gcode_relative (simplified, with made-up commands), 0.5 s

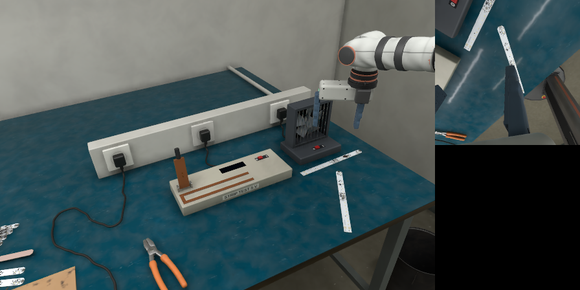R 292 -600 192, 0 0 -100, -96 -27 0, 96. Camera 232 224 637, 44 -71 -55, -87 -48 -7

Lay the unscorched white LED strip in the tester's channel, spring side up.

G91 G1 X-0.3 Y-1.0 Z-43.8
